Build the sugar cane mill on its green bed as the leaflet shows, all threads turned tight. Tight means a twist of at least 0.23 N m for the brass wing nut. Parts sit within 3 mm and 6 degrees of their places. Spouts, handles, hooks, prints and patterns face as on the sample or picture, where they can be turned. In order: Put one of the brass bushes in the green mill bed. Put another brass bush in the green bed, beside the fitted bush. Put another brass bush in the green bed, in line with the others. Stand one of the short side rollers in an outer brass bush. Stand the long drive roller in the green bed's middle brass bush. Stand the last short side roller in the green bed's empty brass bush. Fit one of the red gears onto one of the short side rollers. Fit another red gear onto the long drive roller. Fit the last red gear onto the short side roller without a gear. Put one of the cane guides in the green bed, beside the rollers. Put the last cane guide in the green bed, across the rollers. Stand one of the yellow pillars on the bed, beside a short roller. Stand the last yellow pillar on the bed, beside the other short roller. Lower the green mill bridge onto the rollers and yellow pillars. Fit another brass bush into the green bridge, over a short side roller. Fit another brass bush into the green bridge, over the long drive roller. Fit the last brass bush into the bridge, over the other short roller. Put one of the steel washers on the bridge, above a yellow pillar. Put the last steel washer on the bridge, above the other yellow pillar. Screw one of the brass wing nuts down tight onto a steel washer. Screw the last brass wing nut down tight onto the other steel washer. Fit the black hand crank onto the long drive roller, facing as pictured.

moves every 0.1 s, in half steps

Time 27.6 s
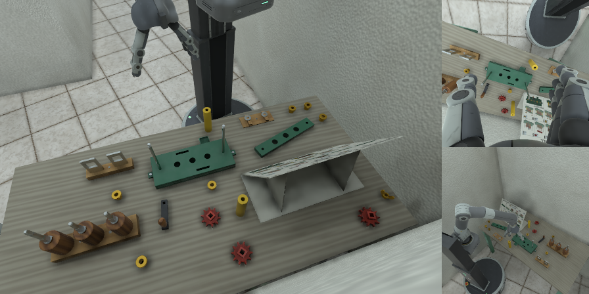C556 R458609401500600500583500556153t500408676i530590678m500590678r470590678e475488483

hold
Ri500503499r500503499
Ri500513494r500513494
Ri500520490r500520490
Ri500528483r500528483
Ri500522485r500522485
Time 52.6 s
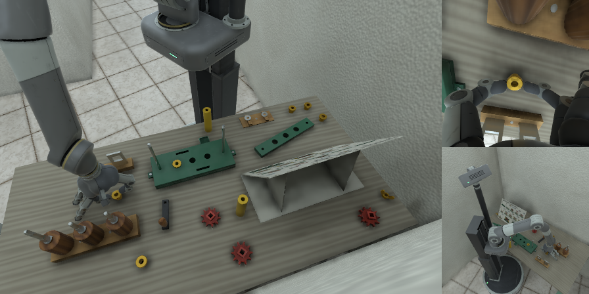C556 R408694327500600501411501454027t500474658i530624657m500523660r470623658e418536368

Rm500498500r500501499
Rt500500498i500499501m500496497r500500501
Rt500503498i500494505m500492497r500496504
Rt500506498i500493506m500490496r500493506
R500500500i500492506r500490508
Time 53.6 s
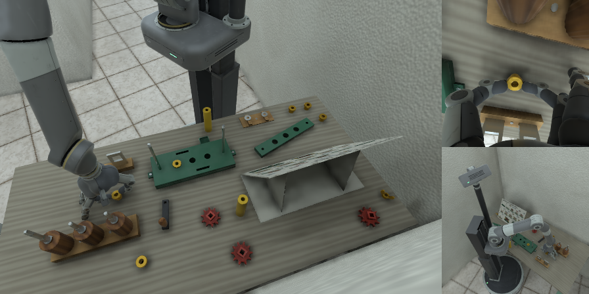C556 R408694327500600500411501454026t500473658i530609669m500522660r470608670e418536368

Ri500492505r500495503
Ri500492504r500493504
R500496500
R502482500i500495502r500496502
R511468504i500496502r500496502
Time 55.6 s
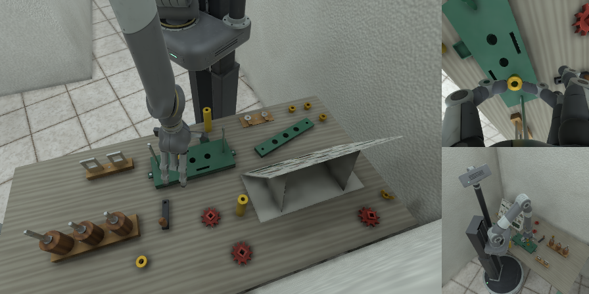C556 R466677355500600500484500401026t500473658i530594677m500522660r470598675e462511371

R541516534500458500500
R527518521500474500500
R512514510500486500500
hold
hold
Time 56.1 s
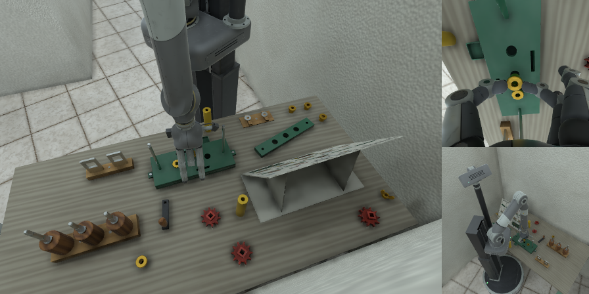C556 R474681362500600500513500401026t500473658i530594677m500522660r470598675e474514369

R500500500
R500500500
R500502500t500510495i500503499m500484492r500500499
R500504500t500514493m500478488
R500504500i500501499r500499500
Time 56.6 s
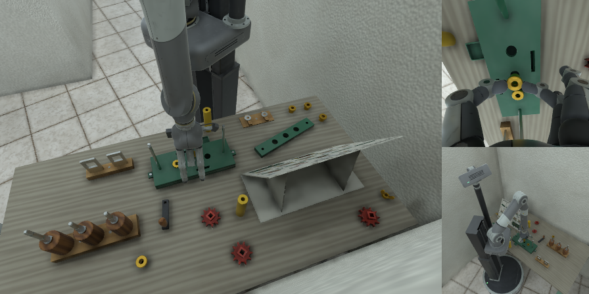C556 R474682362500600500513500401026t500473658i530597676m500522660r470597675e475514369

R500502500t500515493i500499500m500477488r500498501
Ri500498500
hold
hold
hold
R498508500502500502500
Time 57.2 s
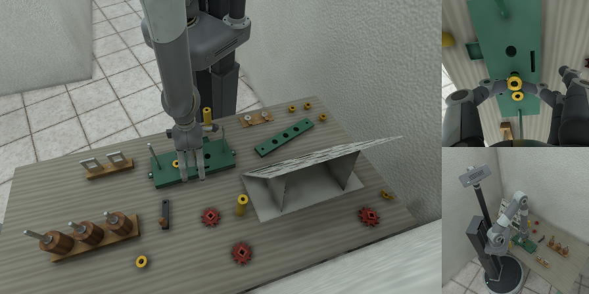C556 R474682361500600500513500401025t500473659i530595676m500522660r470595676e475515369

R496518499501500504500
R496520499
R498518500
R500518502
R500520500
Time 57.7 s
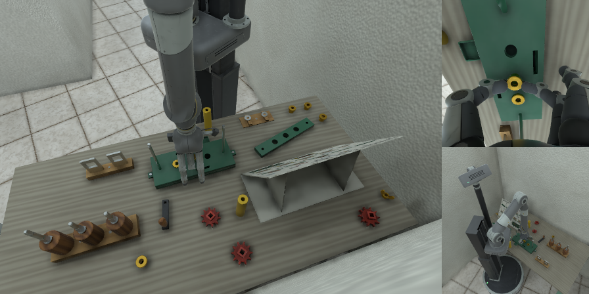C556 R473687361498600501513501401025t500473659i530595676m500522660r470595676e480520366

R500528500
R500536500502500500500
R500534500
R500528500
R500522500
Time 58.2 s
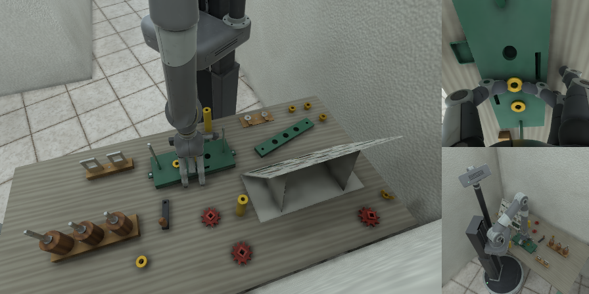C556 R473692361498600502512502401025t500474657i530595676m500521659r470595676e482525362

hold
R500508500
R500496500
R500492500
hold
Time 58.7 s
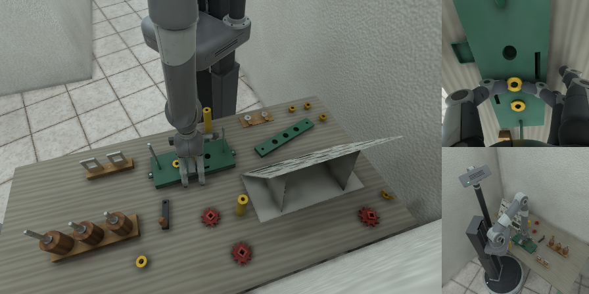C556 R473692361498600502512502401024t500474658i530595676m500521660r470595676e481524363

hold
R500500500
R500502500
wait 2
Rt500507496m500488494
R500498500t500500499m500499500
R500486500t500498500m500501500
R500470500t500497500m500503500
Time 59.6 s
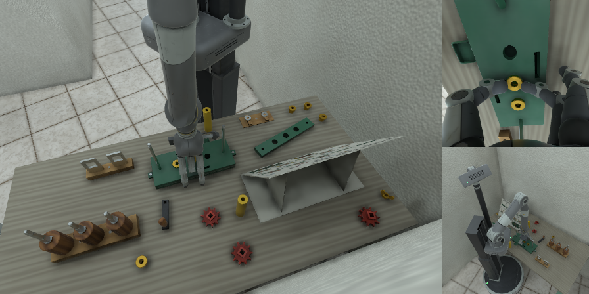C556 R473691361498600502512502401024t500474658i530595676m500521660r470595676e480523364

R496454489t500496500i500502499m500506500r500502499
R488446475500502500500t500496500i500514493m500506500r500515492
R481450450t500498500i500517491r500520489
R471458426500504500500i500520488r500520488
R466470410i500517488r500515489
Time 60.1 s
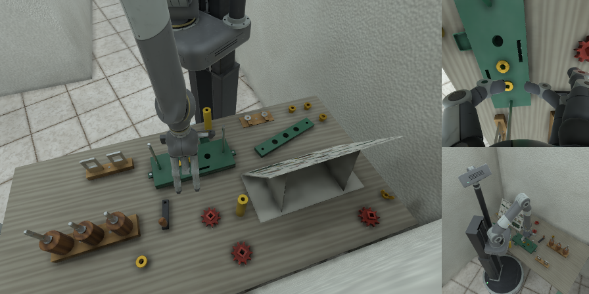C556 R469678351498600501511501401034t500470658i530611667m500527660r470614666e462512370

R464480406500504498500i500512491r500510492
R465488404500506498500i500507494r500506494
R463492402500508498500i500504497r500504497
R463496402498506498500
R464498400498506500500i500501499r500504496
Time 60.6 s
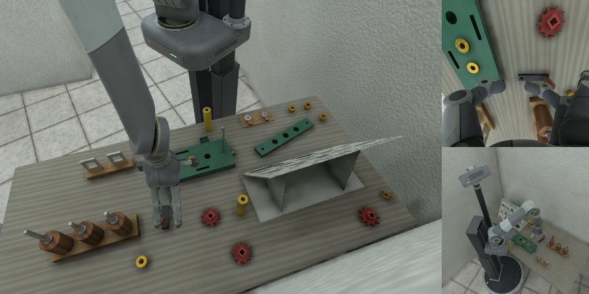C556 R459674324499600502505502400034t500470658i530625657m500527660r470622660e443519368

R463500402498506500500
R463502402498506500500
R461506401498506500500i500504497r500504496
R463510402498506500500i500503497
R465514402498506500500i500503497
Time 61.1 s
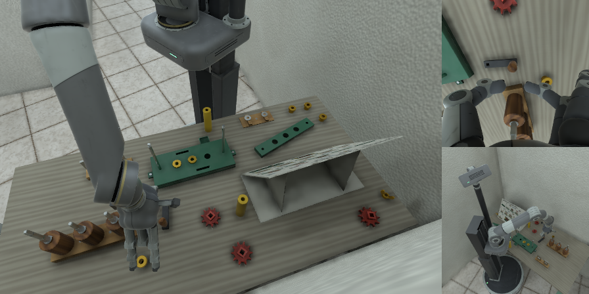C556 R449675296500600502499502400034t500470658i530624658m500527660r470622660e437533361

R465520404498504500500
R469530417496504499500
R474540432496504501500
R484540456
R493534480
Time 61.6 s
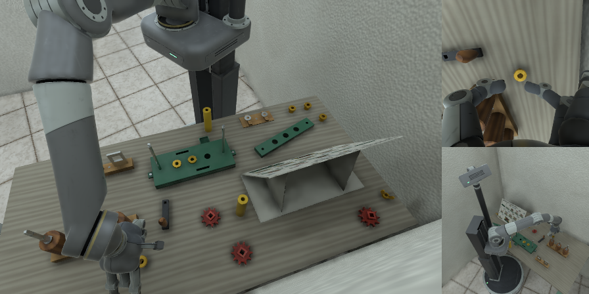C556 R442684276500600502496502400034t500470658i530624657m500527660r470622660e437554353

R499518496
hold
hold
R500500500
hold
hold
